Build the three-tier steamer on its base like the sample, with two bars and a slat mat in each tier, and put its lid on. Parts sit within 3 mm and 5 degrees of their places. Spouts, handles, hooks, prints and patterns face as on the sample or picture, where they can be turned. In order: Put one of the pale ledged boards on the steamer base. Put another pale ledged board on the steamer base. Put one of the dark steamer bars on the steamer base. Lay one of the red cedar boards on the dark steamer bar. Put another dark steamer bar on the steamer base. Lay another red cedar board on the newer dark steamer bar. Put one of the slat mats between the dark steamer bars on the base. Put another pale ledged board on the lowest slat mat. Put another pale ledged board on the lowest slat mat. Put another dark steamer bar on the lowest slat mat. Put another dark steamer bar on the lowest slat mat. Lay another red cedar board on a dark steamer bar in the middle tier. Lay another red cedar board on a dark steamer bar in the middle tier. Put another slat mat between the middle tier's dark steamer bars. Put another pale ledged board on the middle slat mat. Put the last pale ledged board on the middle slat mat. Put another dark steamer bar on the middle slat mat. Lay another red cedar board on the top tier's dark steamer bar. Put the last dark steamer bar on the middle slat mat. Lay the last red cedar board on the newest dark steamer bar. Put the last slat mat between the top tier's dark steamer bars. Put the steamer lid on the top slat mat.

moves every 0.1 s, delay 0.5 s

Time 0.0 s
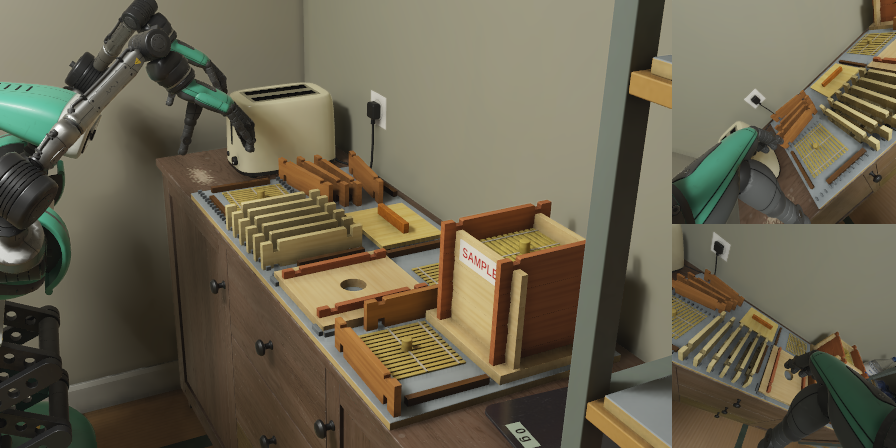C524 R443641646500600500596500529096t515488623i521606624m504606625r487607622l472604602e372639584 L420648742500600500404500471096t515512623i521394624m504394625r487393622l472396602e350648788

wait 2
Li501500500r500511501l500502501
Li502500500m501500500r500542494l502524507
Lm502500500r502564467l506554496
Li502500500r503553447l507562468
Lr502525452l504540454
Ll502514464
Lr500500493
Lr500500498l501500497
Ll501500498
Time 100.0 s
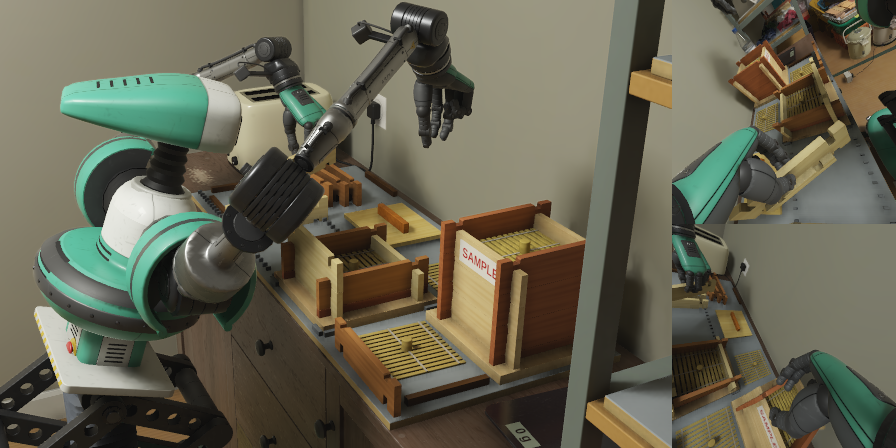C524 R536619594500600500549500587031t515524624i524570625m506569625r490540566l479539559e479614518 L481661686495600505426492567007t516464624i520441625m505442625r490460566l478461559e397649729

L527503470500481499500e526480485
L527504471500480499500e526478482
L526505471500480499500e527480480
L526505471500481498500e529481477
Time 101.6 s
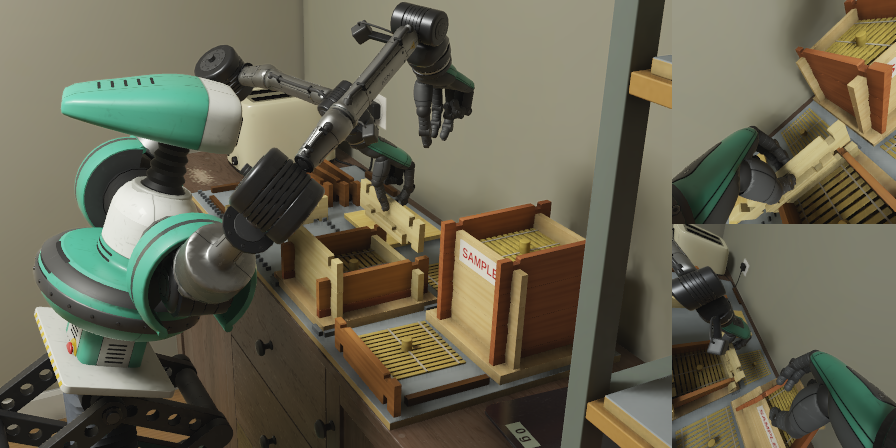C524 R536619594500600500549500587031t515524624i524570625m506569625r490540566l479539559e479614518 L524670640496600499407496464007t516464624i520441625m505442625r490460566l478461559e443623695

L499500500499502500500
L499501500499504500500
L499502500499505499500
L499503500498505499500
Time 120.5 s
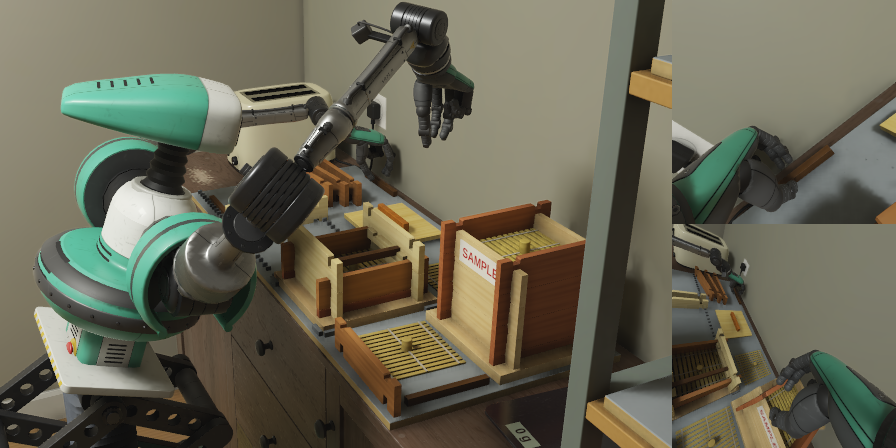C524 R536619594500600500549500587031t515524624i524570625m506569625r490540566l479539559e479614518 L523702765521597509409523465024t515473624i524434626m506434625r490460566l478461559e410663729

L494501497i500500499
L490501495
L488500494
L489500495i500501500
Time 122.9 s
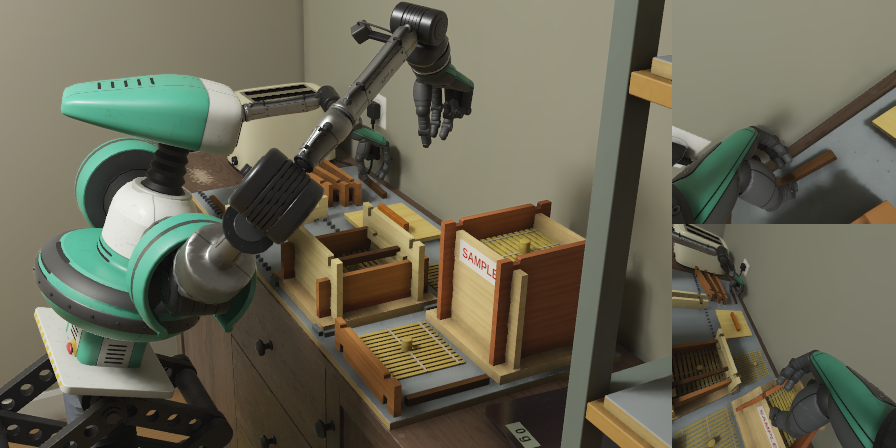C524 R536619594500600500549500587031t515524624i524570625m506569625r490540566l479539559e479614518 L520702763500600501409501458024t515473624i524434625m506434625r490460566l478461559e417659727

hold
hold
L500500500t500495500i500504500m500505500
L500501500
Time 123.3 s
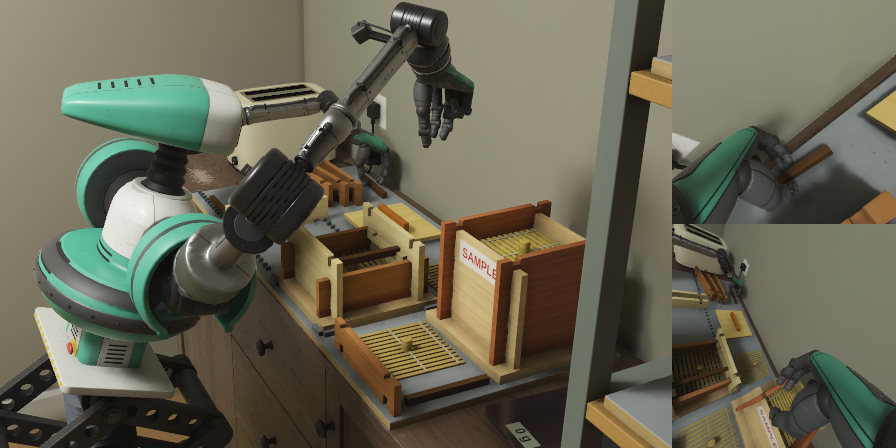C524 R536619594500600500549500587031t515524624i524570625m506569625r490540566l479539559e479614518 L520706764499600501407499463024t515473624i524434625m506434625r490460566l478461559e418661727

Lt500495500i500504500m500505500
Lt500496500i500505500m500505500
Lt500495500m500505500
Lt500496500i500505500m500505500
Lt500500499i500505500m500501500
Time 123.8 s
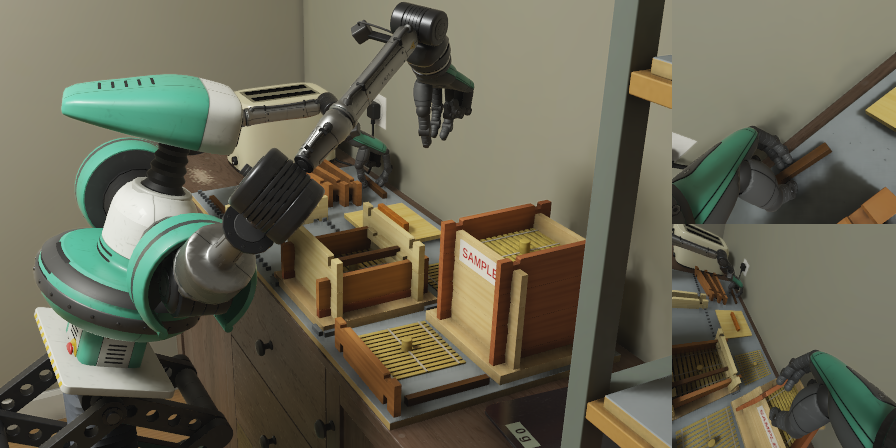C524 R536619594500600500549500587031t515524624i524570625m506569625r490540566l479539559e479614518 L520707764499600501407500463022t515472624i524435625m506435625r490460566l478461559e418661727

Lt500498499i500501500m500502499
Lt501492498i499502499m500504498r500500499
L500500500t501486496i499503498m499506497r500500497l501499498
Lt501489497i498506498
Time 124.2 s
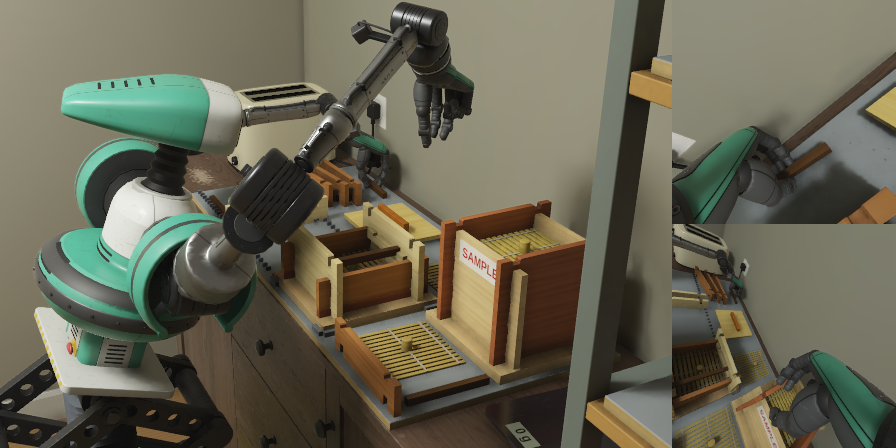C524 R536619594500600500549500587031t515524624i524570625m506569625r490540566l479539559e479614518 L520707764499600501407500463011t515467625i524441625m507441626r490460566l478461559e418661727

Lt501487495i498506498
Ll500500499
Li499505498
hold
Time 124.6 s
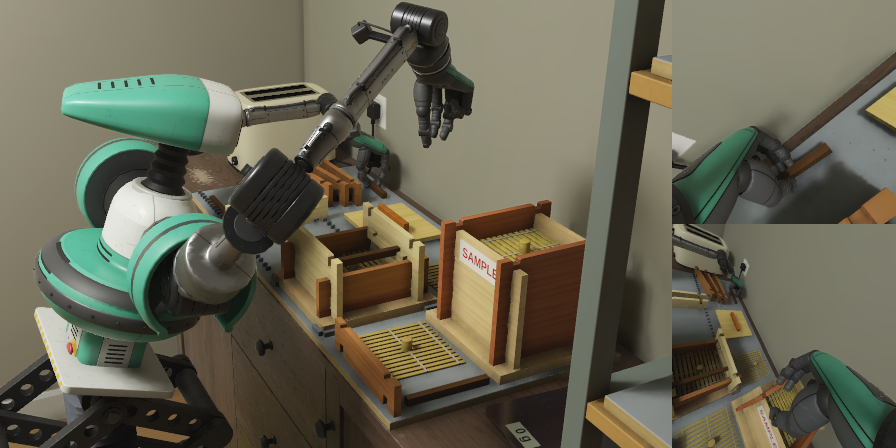C524 R536619594500600500549500587031t515524624i524570625m506569625r490540566l479539559e479614518 L520707764499600501407500463009t515467624i524443626m507443626r490460566l478461559e418661727

Lt501488496
Li499506498
hold
hold
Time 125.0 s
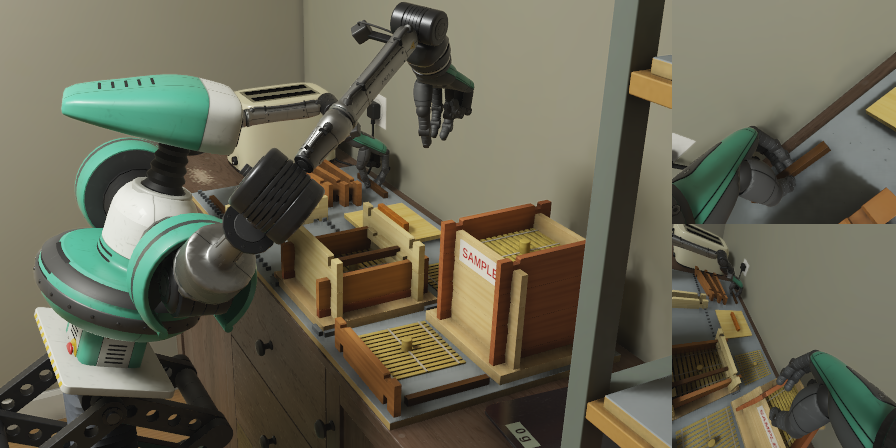C524 R536619594500600500549500587031t515524624i524570625m506569625r490540566l479539559e479614518 L520707764499600501407500463008t515465624i523442625m506443625r490460563l479460557e418661727

hold
L500490500
L499480498500501500500
L498470487500505500500
L496466475500509500500
L494467464500512500500
L493472457500513500500e486490502
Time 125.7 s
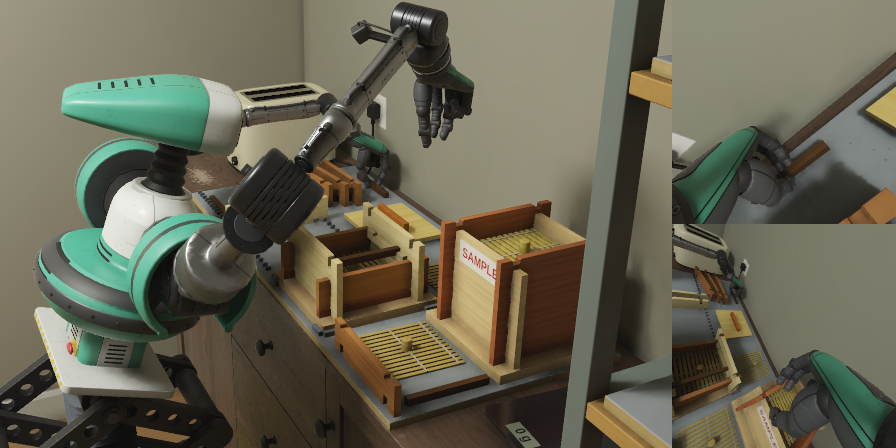C524 R536619594500600500549500587031t515524624i524570625m506569625r490540566l479539559e479614518 L520707764499600501407500463008t515465624i522442625m506443625r490460563l479460557e418661727

L492478452499514500500
L492481449499514500500
L492485448499514501500
L493486448499514501500
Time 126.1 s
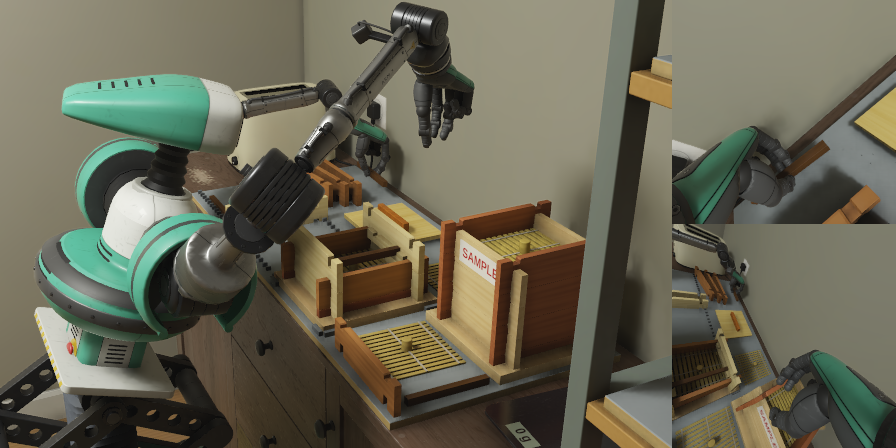C524 R536619594500600500549500587031t515524624i524570625m506569625r490540566l479539559e479614518 L519697759499600501405500469008t515465624i522442625m506443625r490460563l479460557e416658728

L493487448499514500500
L492487448500514500500e497495500
L491487448500514500500e499493499
L492488448499514501500e504492498
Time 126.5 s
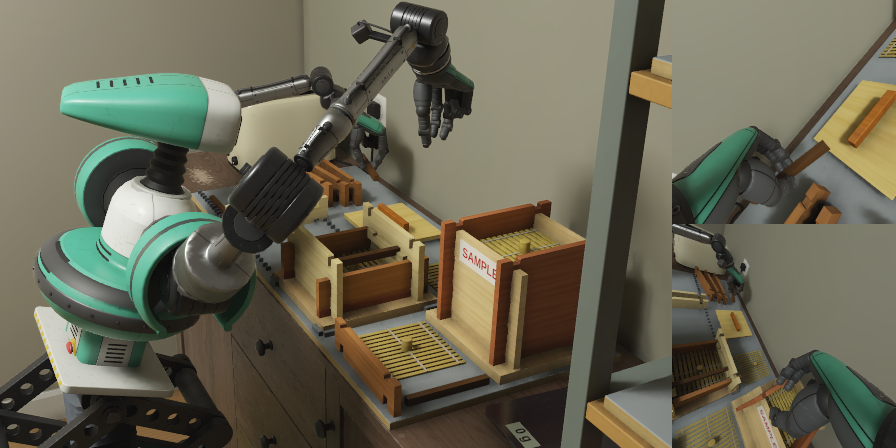C524 R536619594500600500549500587031t515524624i524570625m506569625r490540566l479539559e479614518 L516686739500600501401500488008t515465624i522442625m506443625r490460563l479460557e410655728

L493486448499514500500
L492487447499513500500
L492487448499513500500
L492488449500514501500
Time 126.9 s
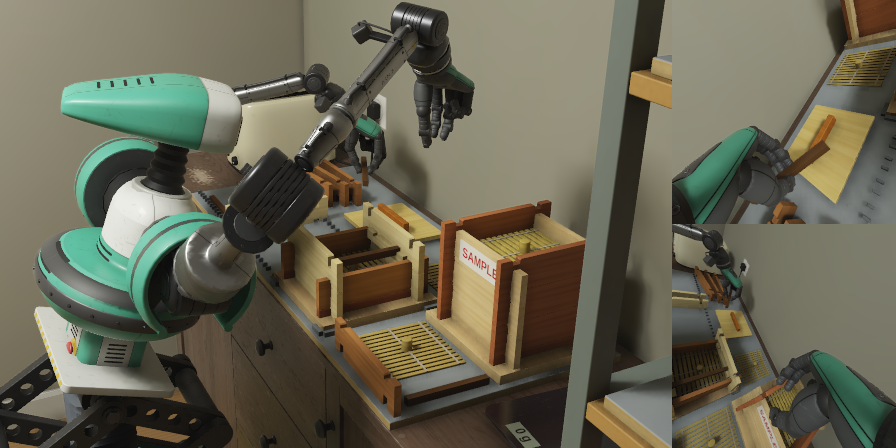C524 R536619594500600500549500587031t515524624i524570625m506569625r490540566l479539559e479614518 L513681718500600501400500508008t515465624i522442625m506443625r490460563l479460557e408654729

L492487448500514501500
L492487448499514500500e517490494
L492488448499514500500e518488491
L492489448499514500500e520489490
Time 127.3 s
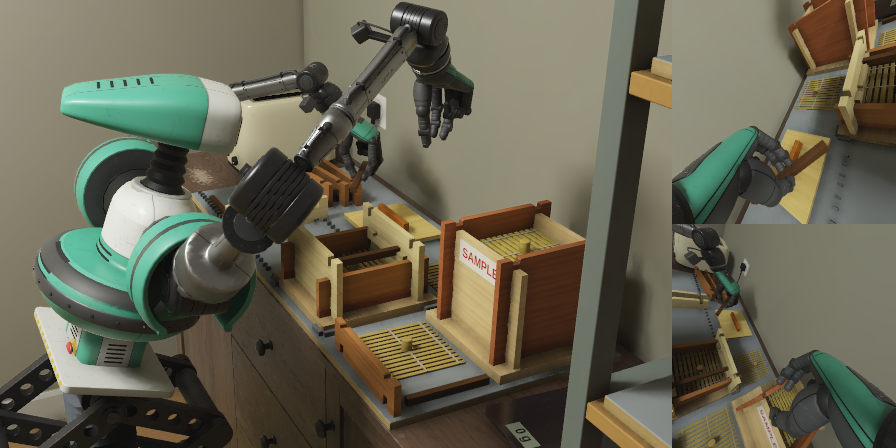C524 R536619594500600500549500587031t515524624i524570625m506569625r490540566l479539559e479614518 L510675696500600501404500528008t515465624i522442625m506443625r490460563l479460557e410651728

L492490448499514500500e522491489
L493493448500513500500e522490488
L493499451500513500500
L493506456499512500500
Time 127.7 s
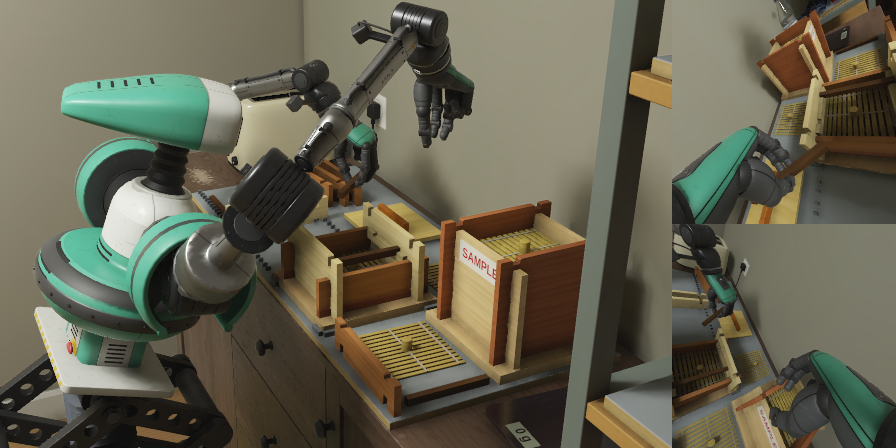C524 R536619594500600500549500587031t515524624i524570625m506569625r490540566l479539559e479614518 L507670674500600501411500546008t515465624i522442625m506443625r490460563l479460557e417648725

L495514473499508500500
L499515490499505500500
L500511499
hold
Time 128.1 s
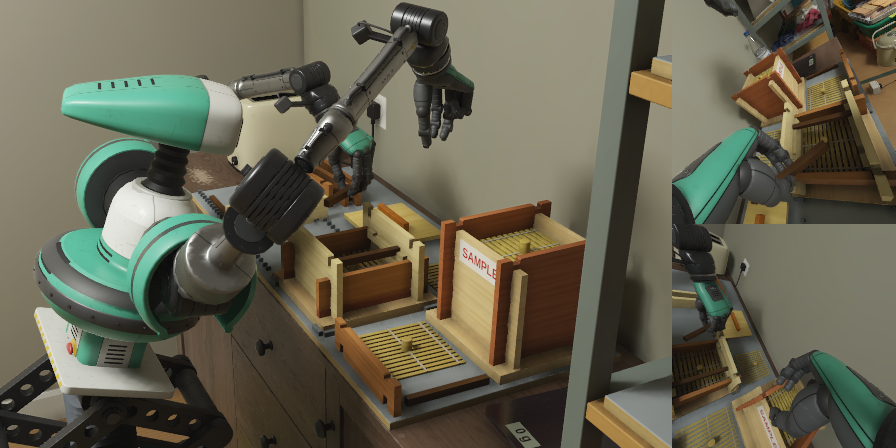C524 R536619594500600500549500587031t515524624i524570625m506569625r490540566l479539559e479614518 L504667652500600501422499563008t515465624i522442625m506443625r490460563l479460557e426644721

hold
hold
hold
L500502501499500498500
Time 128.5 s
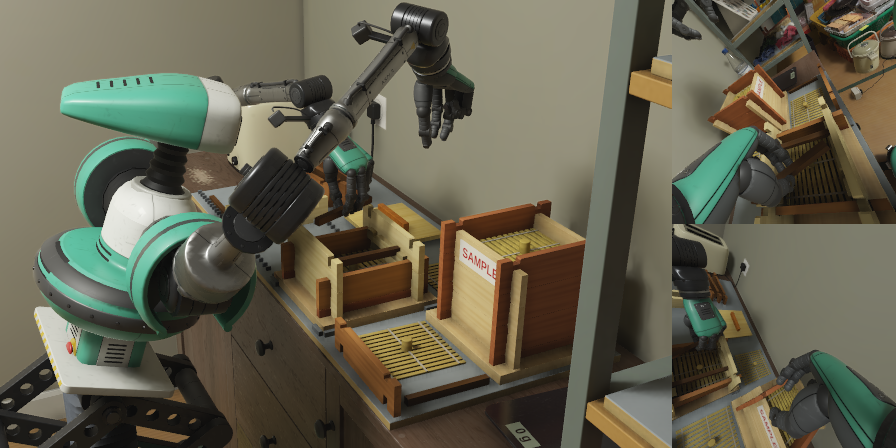C524 R536619594500600500549500587031t515524624i524570625m506569625r490540566l479539559e479614518 L502671639500600500431500573008t515465624i522442625m506443625r490460563l479460557e432644718

L500504501497501496500
L499505501497502496500
L499505500497503497500
L499506500499504499500
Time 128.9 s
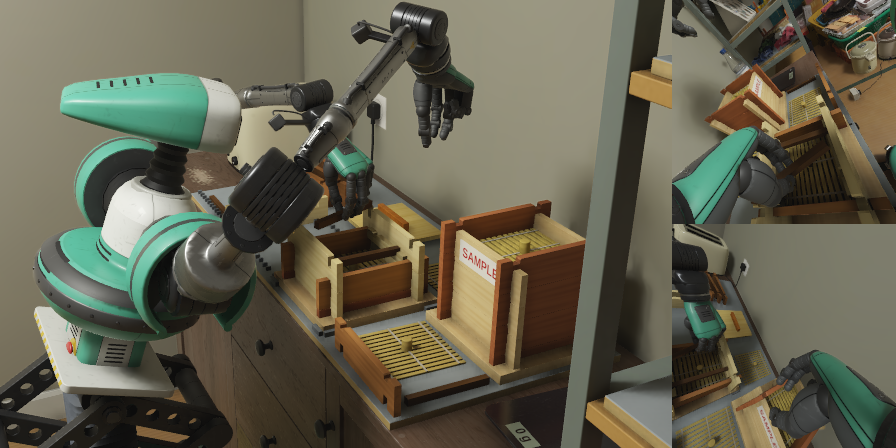C524 R536619594500600500549500587031t515524624i524570625m506569625r490540566l479539559e479614518 L502672639500600500432500573008t515465624i522442625m506443625r490460563l479460557e432645718

L500506500500504500500
L500506500500505500500
L500506499500507500500
L499505500500508500500
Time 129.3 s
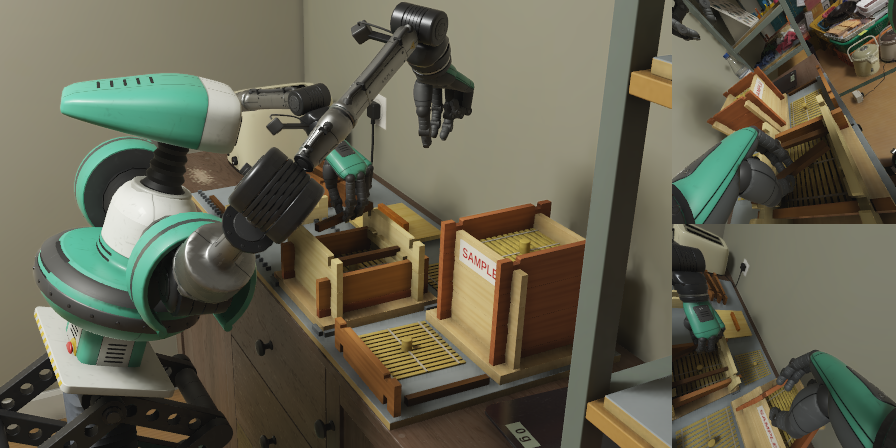C524 R536619594500600500549500587031t515524624i524570625m506569625r490540566l479539559e479614518 L502673640503600497432504574008t515465624i522442625m506443625r490460563l479460557e430647720

L499505500500508500500
L500505500500508500500e502504500
L500506500500509500500e504505499
L500506500500510500500e504505499
